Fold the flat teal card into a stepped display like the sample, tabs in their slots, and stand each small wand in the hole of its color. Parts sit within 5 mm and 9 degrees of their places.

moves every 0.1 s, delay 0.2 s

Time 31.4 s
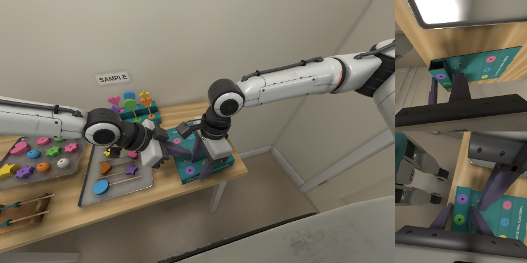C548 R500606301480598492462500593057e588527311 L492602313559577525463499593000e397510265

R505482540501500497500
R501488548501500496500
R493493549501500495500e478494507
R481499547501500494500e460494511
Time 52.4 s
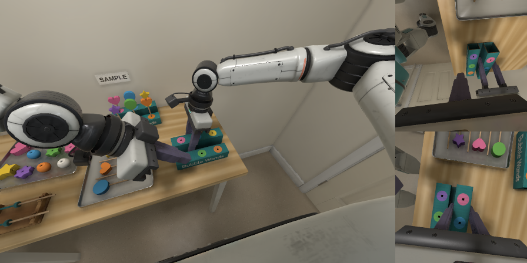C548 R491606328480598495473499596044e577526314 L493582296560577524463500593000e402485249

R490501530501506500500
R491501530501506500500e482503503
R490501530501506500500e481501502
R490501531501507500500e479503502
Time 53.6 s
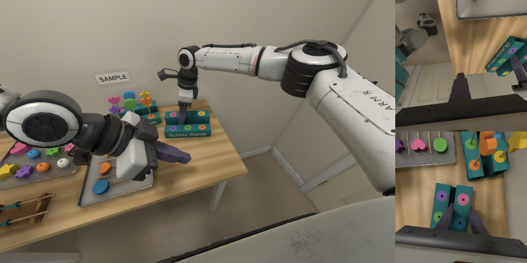C548 R481606360480598500495498600043e555531316 L493582296560577523463500593000e401485249

hold
hold
L498501501500500500520
R500497501 L489503504500500501500
R500494502 L477506509499500503500
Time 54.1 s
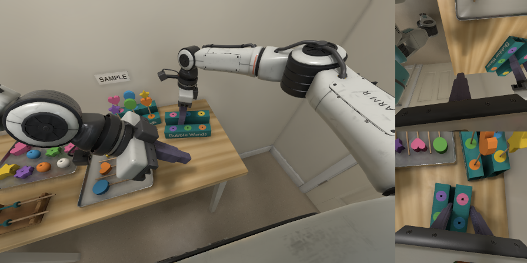C548 R481606360480598501495498600055e555531316 L493582297560577523463500593000e401485249

R499486502 L460509516498501505500
R499479501 L446511521498502506500
R501472500500501501500 L439513523498502506500e462539488
R506469498500503502460 L437514524498502507500e467542490
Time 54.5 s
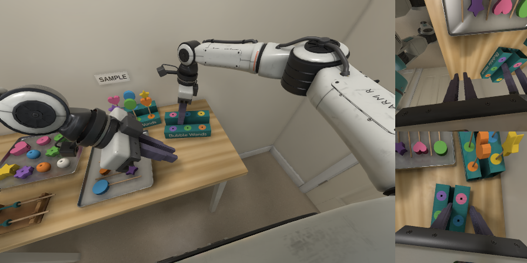C548 R481603360480598501495498600055e555530316 L483584301557579522464500593014e393491247

R518471494502508505460 L436513524498502508500e475539492
R530473489504512508460 L436512524497501508500e484530495
R539474485505516510460 L438512524497501508500e491524500
R543475483505518512473 L440512523498502508500e496518504
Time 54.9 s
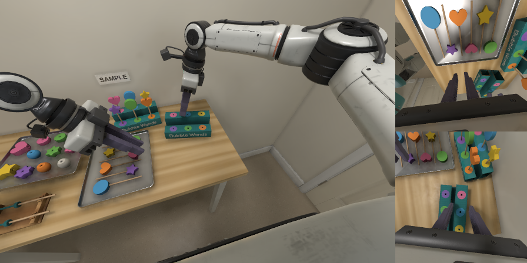C548 R487589359474597505504495600038e564523315 L452591312548586517467500594020e379509242

R544476482504518513500 L452514518499502506500e500510506
R545476482504518513500 L469514513499501504500e502506507
R545475482505519512500 L485511507500500503500
R546475482505519512500 L496506503
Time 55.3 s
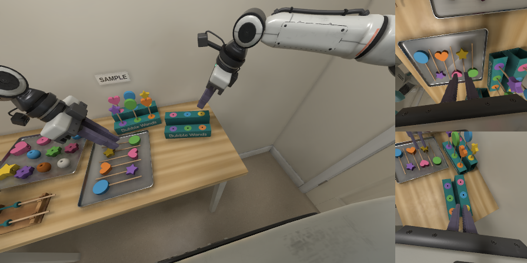C548 R505577351461589522531490594000e595519305 L428597321541590512470501595020e376517243

R546475483505518512500
R546475484505518513500 L501501500
R546475484504519513500
R546475483504519512500
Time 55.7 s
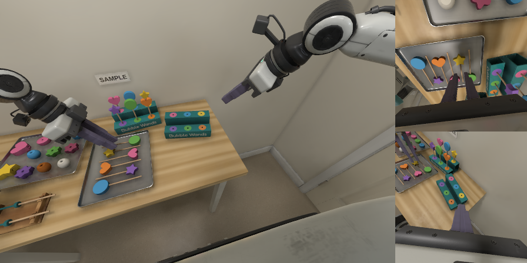C548 R525566344454578542558491581000e620524285 L426599322539591512470500595020e376519244

R541478486504516510500
R533483489504512508500
R519491494502507504500 L500500501
R507497498500503501500
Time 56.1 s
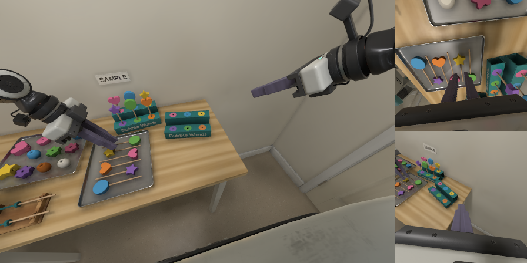C548 R544556337454566559578498562000e634535261 L426599322539591513470500595020e376519244

hold
hold
hold
hold
hold
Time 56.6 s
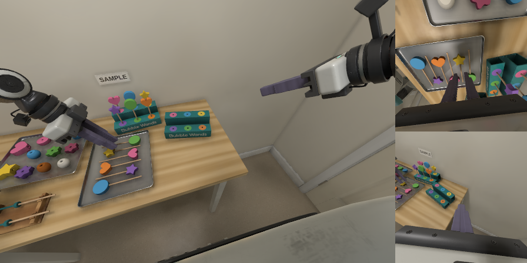C548 R547554336455565562581500559000e635539255 L426599322539591513469500595020e376519244

hold
R500500499
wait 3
L500503500
L500506500
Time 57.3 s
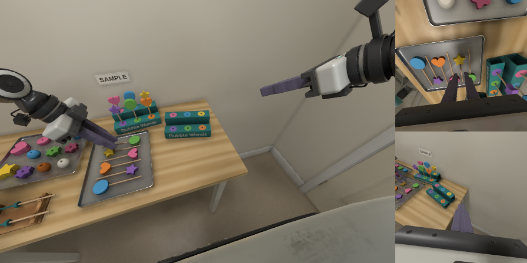C548 R547554335455565562581500559000e635539255 L426599322539591513469500595020e376519244

L499511500
L499514501500501500500
L499514501
L500513500
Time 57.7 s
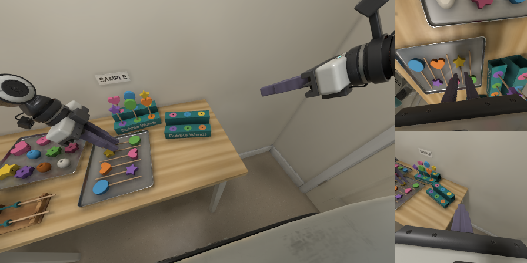C548 R547554335455565562581500559000e635539255 L425603322539591512470500595020e376520245

L500511500
L500509500
L500505500
L500502500500500500480
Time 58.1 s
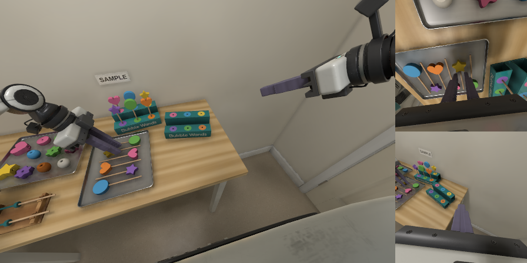C548 R547554335455565562581500559000e635539255 L425608322539591512470500596020e376523246

hold
hold
hold
hold
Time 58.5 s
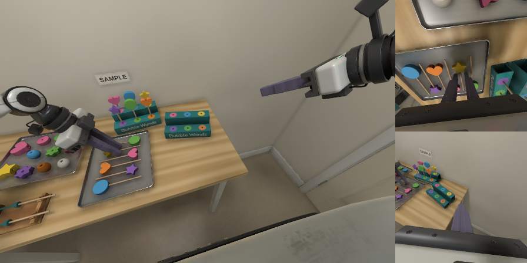C548 R547554335455565562581500559000e635539255 L425609322539591512470500596019e376523247

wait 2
L500499500
L500496500
L500488500
L501481500
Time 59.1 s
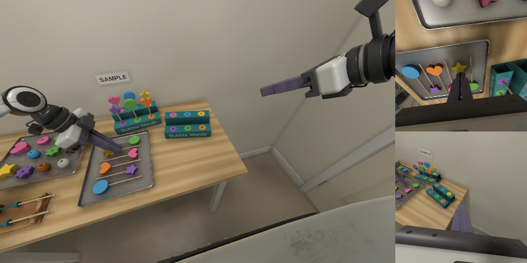C548 R547554335455565562581500559000e635539255 L425609322539591512470500596003e376523247

L507475504504503502500
L516473509509508504500e504484500
L528477517516514507500e508482505
L537483523522519510500
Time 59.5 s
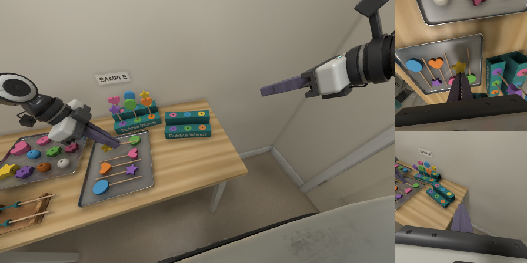C548 R547554335455565562581500559000e635539255 L427601323538591514472497596003e376520245

L541485525525522512500
L541485525525522514500
L541485524524521516500e524477519
L541485522523520518500
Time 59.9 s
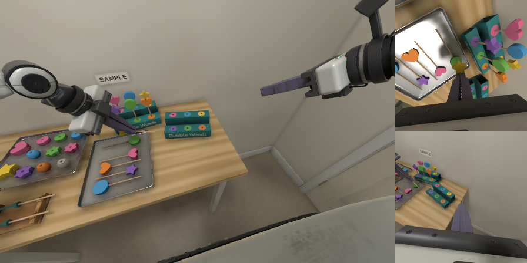C548 R547554335455565562581500559000e635538255 L444592333530589535506462592003e381513249

L540485521523520520500
R500500500 L539484520522519521500
L538484519521518523500
L538483519520517525500e545485522
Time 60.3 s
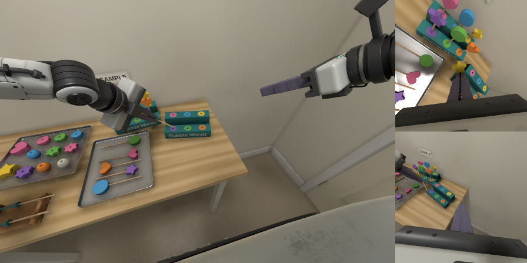C548 R547554335455565562581500559000e635538255 L462585343520580557547441566003e394503258

L538483517519515526500e551485520
L537484515518514527500e555487517
L537484513517513529500e560489514
L537484511516512530500e563491509
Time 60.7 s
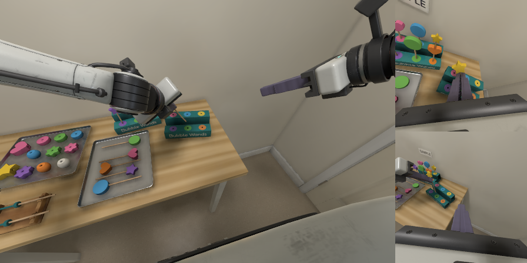C548 R547554336455565562581500559000e635538255 L479578351508565575581452533003e414496268

L536486510515510529500e557501508
L533490509513508526500e542514511
L526497509508505517500e525522513
L518504511504502508500e512523513
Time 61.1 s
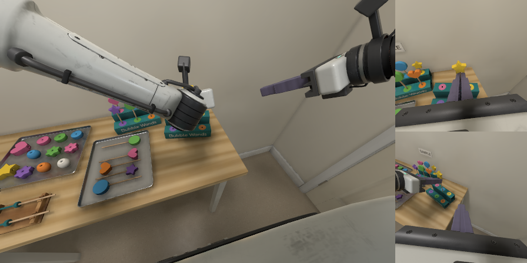C548 R547554336455565562581500559000e635538255 L495572356497547588599488510003e440493273

L512507511502501503500e503523512
L509508509e498523511
L505505506e496517508
L502502503e496510504
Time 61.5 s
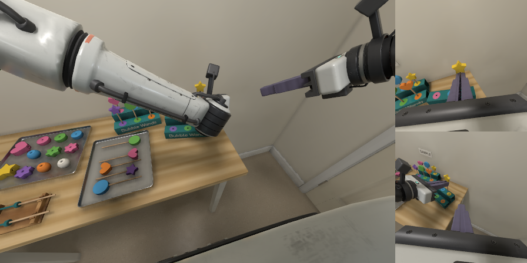C548 R547554336455565562581500559000e635538255 L503574360494541591600500507003e447503278

hold
hold
hold
hold
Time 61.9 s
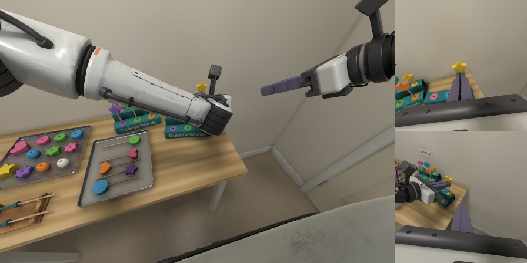C548 R547554335455565562581500559000e635538255 L504574361494541591600500507003e446508281

Le497503502
L500501499
Le495507503
L500502498
L500503499e497507502
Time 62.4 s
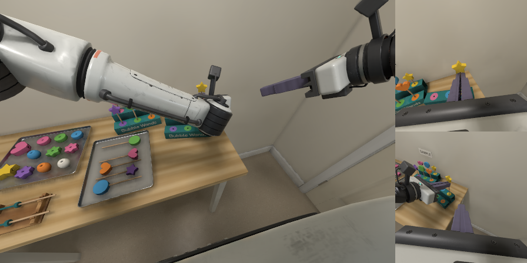C548 R547554336455565562581500559000e635538255 L504575361494541591600500507003e445509281

L500506499
L500509500
L500511500
L500517500e500514504
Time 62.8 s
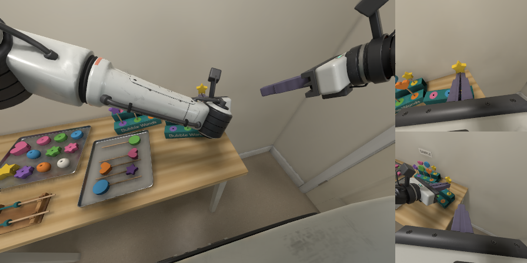C548 R547554335455565562581500559000e635539255 L504576361494541591600500506003e444512282

L500522500e497523506
L500524500e498525506
L500522500e499524505
L500517499e497519503
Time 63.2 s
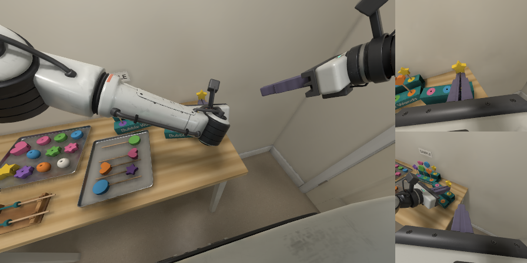C548 R547554335455565562581500559000e635538255 L504583361494541591600500506003e444519284

L500512500e497515502
L500507500e498509501
L500503500
hold
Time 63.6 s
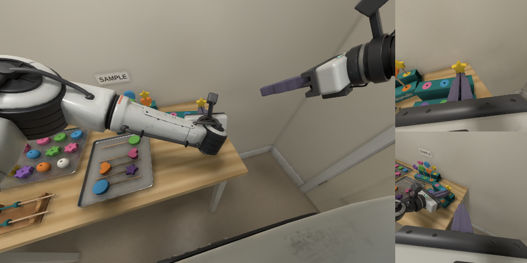C548 R547554335455565562581500559000e635538255 L504591360494541591600500506003e443528286

L500500500
hold
hold
L500500500500500500517
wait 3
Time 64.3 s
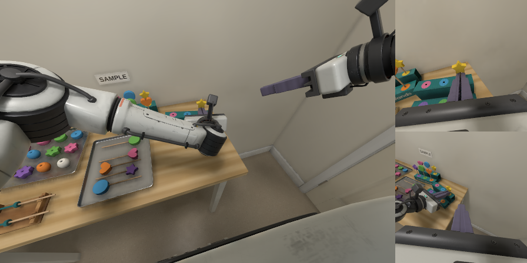C548 R547554336455565562581500559000e635538255 L504592360494541591600500506003e443528286

hold
hold
L500500497
L500500493
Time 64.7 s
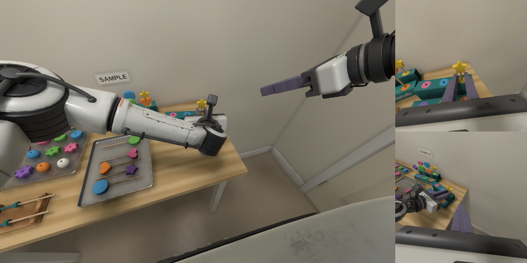C548 R547554336455565562581500559000e635538255 L504592361494541591600500506020e443528286

L501497487
L501494481
L497492478498499497500
L490492478496497491500e480490498
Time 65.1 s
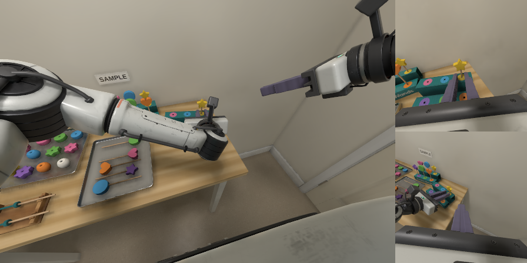C548 R547554335455565562581500559000e635538255 L504592357494541591600500506020e443528286

L481497479492495483500e464494496
L472507478488493475500e447506493
L467513477486490470500e438514488
L465514476484488469500e437515481
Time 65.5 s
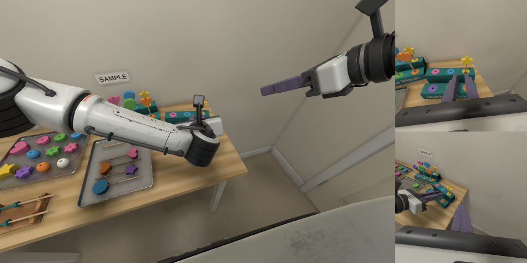C548 R547554335455565562581500559000e635538255 L498589346498550587598482512020e433525285

L464513474483487471500e440515475
Re500502501 L464511472482486473500e443514470
L464509470481484474500e448511465
L464508469480483475500e452510460
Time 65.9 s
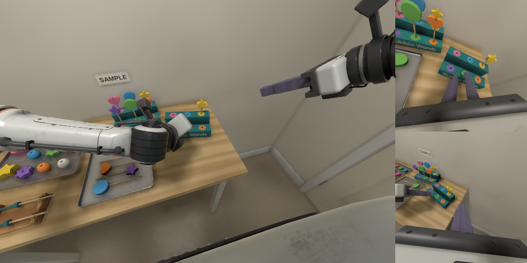C548 R547554335455565562581500559000e635539255 L484595336509566575579450534020e406532277

Re501499500 L464506468479482477500e456506457
L463505466478481478500e461504455
L462502465478481480500e466501453
L462501465477480482500e471499453
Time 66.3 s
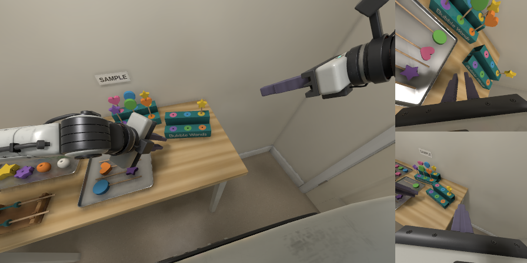C548 R547554335455565562581500559000e635539255 L466598321522581554539442572020e384536259

L461499463475479484500
L460497462474478486500
L462496463475479488500
L465497466477481490500
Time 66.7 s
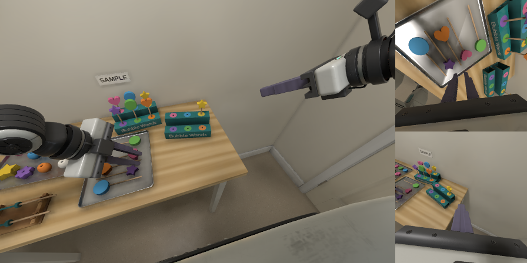C548 R547555336455565562581500559000e635539255 L451599306531589534503463593020e371537237

L473502474482486494500
L485507486490493497500
L493508495495497499500
L497505499
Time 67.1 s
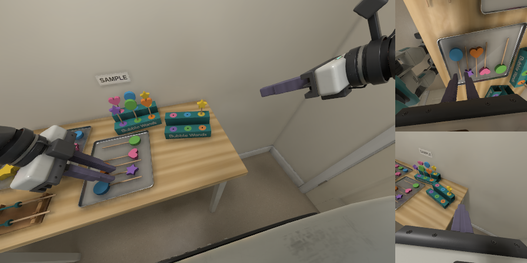C548 R547555336455565562581500559000e635539255 L436598291539591514471498596020e366537222

hold
hold
hold
L500503500
L501506500501501501500
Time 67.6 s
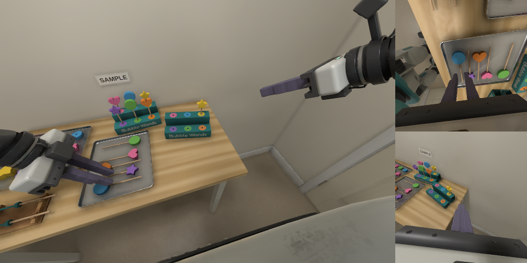C548 R547555336455565562581500559000e635539255 L435600291539591512470501595020e366537221

L501511500
L501514500
L500515500
L500513500
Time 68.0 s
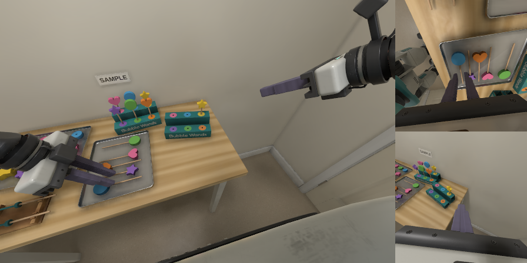C548 R547555336455565562581500559000e635539255 L435602291538592512471500596020e366538221

L500511500
L500509500
L500505500
L500502500500500500480
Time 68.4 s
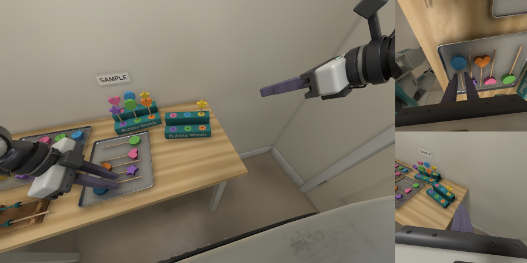C548 R547555336455565562581500559000e635539255 L435608291538592512471500596020e366540221

hold
hold
hold
hold
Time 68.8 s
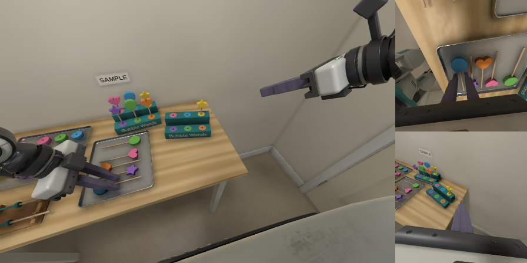C548 R547555336455565562581500559000e635539255 L435610291539592512471500596020e366540221

hold
hold
L500498500
L500495500
L500489500
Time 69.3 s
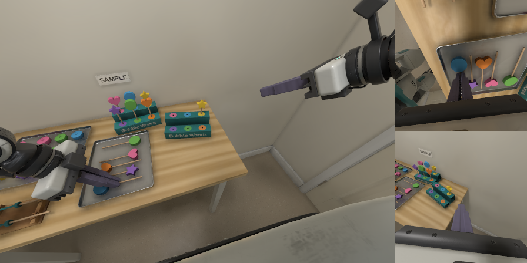C548 R547555336455565562581500559000e635539255 L435610291538592512471500596003e366540221

L501482501501501500500
L505475507504504502500
Re500500501 L510473515509508504500e502489512
L519477527516514507500
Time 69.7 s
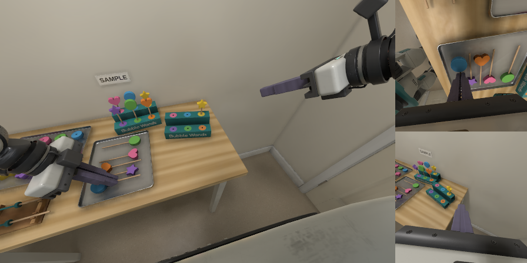C548 R547555336455565562581500559000e635539255 L435605291539591512471499596003e366539221

L526483536522519510500
L529485540525521512500
L529485541525522514500
L528485540525521516500e516492536
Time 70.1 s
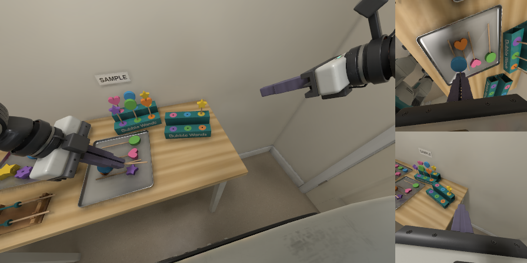C548 R547554335455565562581500559000e635539255 L443595302532591526492475597003e368535231

L528485539524520517500e519491536
L527484537523520520500e523489537
L525484537522519522500
L525484536521518523500
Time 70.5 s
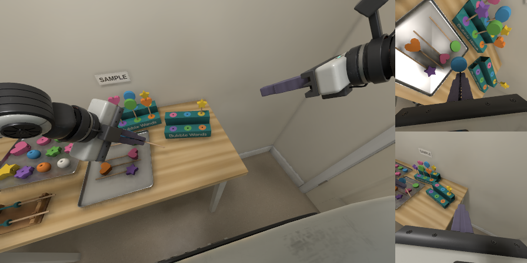C548 R547554335455565562581500559000e635539255 L456588320524583550532445577003e376532247

L525484534520516524500
L525484532519515526500
L524484530518514528500e540483530
L524484528517513529500e543482527
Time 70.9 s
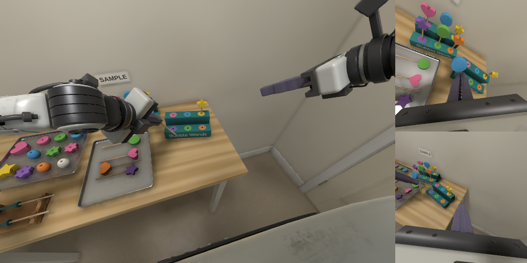C548 R547554336455565562581500559000e635539255 L466582334514573567566442548003e388527263

L524484527516511529500e543482523
L523487525515509528500e545484520
L522490522513508526500
L518497518508505518500
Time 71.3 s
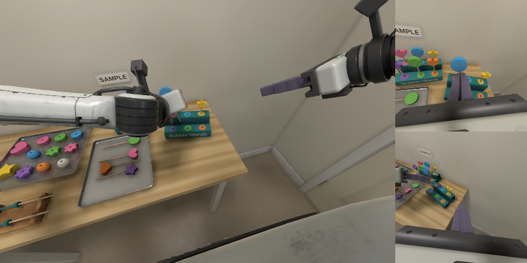C548 R547554336455565562581500559000e635539255 L477575347502556583593469518003e407519275

L514503515504502509500
L511507512
L509508510
L506506506
